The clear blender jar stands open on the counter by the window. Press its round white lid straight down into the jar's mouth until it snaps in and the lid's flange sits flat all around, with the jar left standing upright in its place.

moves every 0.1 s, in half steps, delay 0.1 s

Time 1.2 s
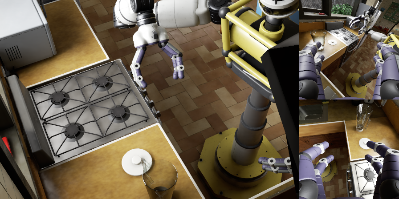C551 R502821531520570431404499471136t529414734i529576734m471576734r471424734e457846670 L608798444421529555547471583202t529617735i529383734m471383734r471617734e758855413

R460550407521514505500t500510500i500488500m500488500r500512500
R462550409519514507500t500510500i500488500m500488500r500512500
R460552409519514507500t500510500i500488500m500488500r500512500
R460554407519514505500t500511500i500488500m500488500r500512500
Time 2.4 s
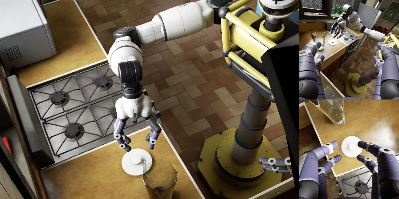C551 R478861477505593465400502492066t529450734i529541734m471541734r471459734e464835613 L608798444421529554547471583202t529617735i529383734m471383734r471617734e758855413

R487570457t500519496i500479494m500479494r500521494
R494554471t500500501i500505501m500505501r500495501
R498534484t500494502
hold
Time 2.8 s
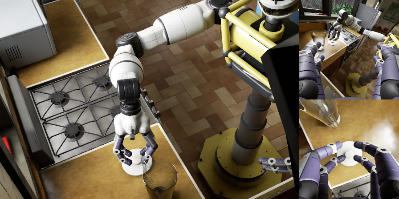C551 R476874468504593465400501493049t529460733i529535733m471535733r471465733e467841606 L608798444421529554547471583202t529617735i529383734m471383734r471617734e758856413

hold
hold
R502502500t500501500i500499500m500499500r500501500
R502510500i500499500m500499500r500501500
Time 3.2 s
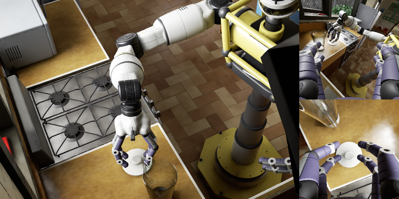C551 R476875468503593463400500493065t529455735i529545735m471545735r471455735e467842607 L608798444421529554547471583202t529617735i529383734m471383734r471617734e758856413

R502516500
R500520500t500504499i500494499m500494499r500506499
R500522500t500503500i500497500m500497500r500503500
R500520500t500503499i500495499m500495499r500505499
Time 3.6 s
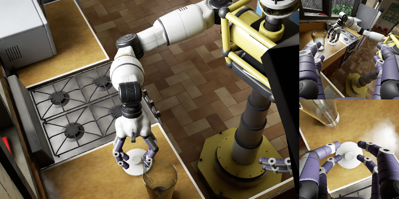C551 R476878468503593463400500493059t529457734i529542734m471542734r471458734e467844608 L608798444421529554547471583202t529617735i529383734m471383734r471617734e758856413

R500518500t500503500i500497500m500497500r500503500
R500516500t500502500
R500514500t500505500i500493499m500493499r500507499
R500508500t500508501i500491501m500491501r500509501
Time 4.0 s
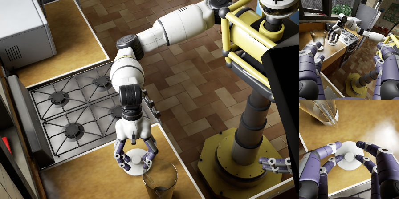C551 R476882468503593463400500493052t529461734i529538734m471538734r471461734e467846608 L608798444421529554547471583202t529617735i529383734m471383734r471617734e758856413

R500506500t500511501i500489501m500489501r500511501
R500504500t500511501i500490501m500490501r500505501
R500506500t500500499i500499499m500497499r500503499
Rt500500498i500496497m500491496r500509496
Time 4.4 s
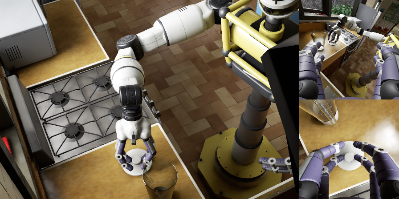C551 R476883468503593463400500493027t529473735i529526735m471532736r471467736e467847609 L609798444421529554547471583202t529617735i529383734m471383734r471617734e758856413

Rt500504496i500491495m500486494r500515494
Rt500507497i500490496m500484494r500516494
hold
hold
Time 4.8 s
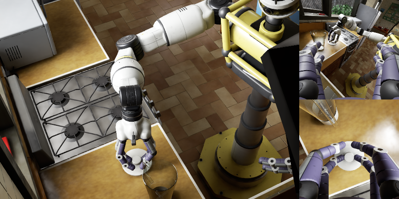C551 R476883468503593463400500493016t529477731i529518730m471532734r471468734e467847609 L609798444421529554547471583202t529617735i529383734m471383734r471617734e758856413

R500488500
R500470500
R500446502500502500500
R501430504
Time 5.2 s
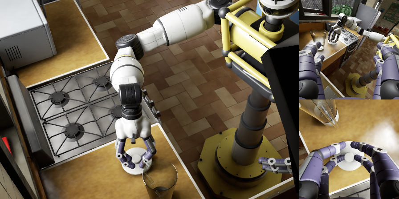C551 R476879468503593463400500493014t529477731i529517730m471532734r471468734e467845608 L608798444421529555547471583202t529617735i529383734m471383734r471617734e758856413

R498408502500504500500e502454486
R496398503500504500500
R496394503
R498392502502504500500
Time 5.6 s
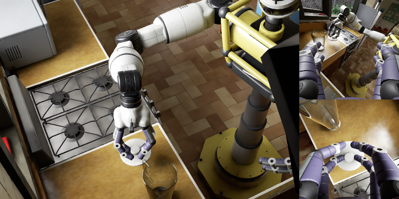C551 R475859469502593463400500496014t529477731i529517730m471532734r471468734e467836606 L608798444421529555547471583202t529617735i529383734m471383734r471617734e758856413

R503394495
R505392491500504502500
R508394485e523430464
R515396476500504502500e532428455
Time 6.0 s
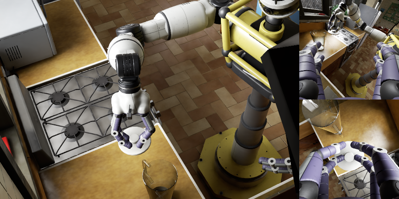C551 R476836468501593463400500498014t529477731i529517730m471532734r471468734e469820601 L608798444421529554547471583202t529617735i529383734m471383734r471617734e758856413

R522404460500504502500e541426447
R530412447498504502500e548428442
R538430433498504502500e559436432
R543446421498504502500
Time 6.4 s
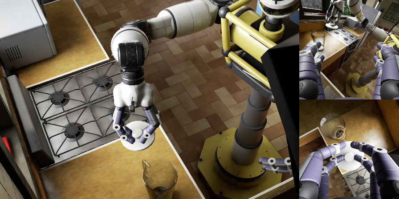C551 R481816459501593464400501500014t529477731i529517730m471532734r471468734e478804589 L608798444421529555547471583202t529617735i529383734m471383734r471617734e758856413

R551470407499504504500
R552490405497506505500
R553512407
R547526412495504505500
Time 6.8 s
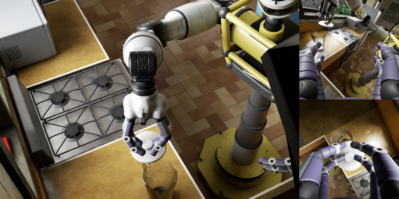C551 R492810440501594465400502503014t529478731i529517730m471532734r471468734e495792572 L609798444421529555547471583202t529617735i529383734m471383734r471617734e758855413

R541538423495504505500
R533542436495504505500
R522538456
R512532470496502503500
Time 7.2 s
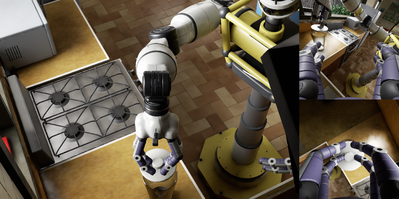C551 R500818425499594465400500505014t529478731i529517730m471532734r471468734e509791561 L609798444421529554547471583202t529617735i529383734m471383734r471617734e758856413

R504520485496502501500
hold
hold
hold
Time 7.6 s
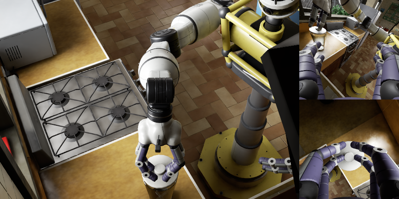C551 R501821422498593463400500506014t529477731i529517730m471532734r471468734e510794559 L608798444421529554547471583202t529617735i529383734m471383734r471617734e758856413

hold
hold
hold
R500500500
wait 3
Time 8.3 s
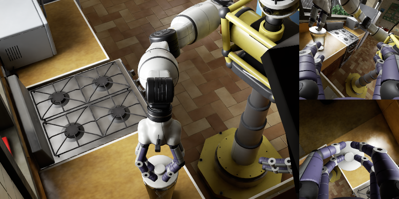C551 R501821422498593463400500506014t529477731i529517730m471532734r471468734e509794559 L608798444421529554547471583202t529617735i529383734m471383734r471617734e758856413

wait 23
R500508500
R502516500
R500520500
R500518500
R500514500
